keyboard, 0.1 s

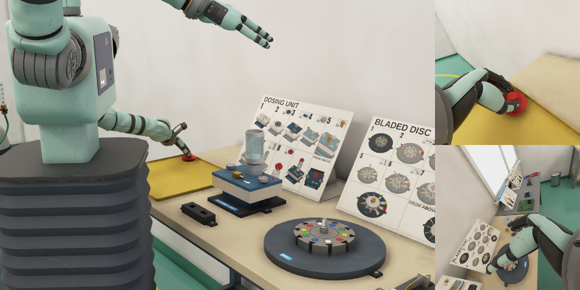R 69 64 1067, 61 43 67, 58 33 -74, 81, tips 13 -10 103, 18 89 104, 3 90 105. L -128 578 1920, 60 79 15, 24 1 -97, 20, tips 13 -22 104, 20 -54 105, 6 -55 105. Base. Camera 610, -1 27 96, 100 2 0

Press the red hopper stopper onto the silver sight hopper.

L> x1 middle 1 2 0
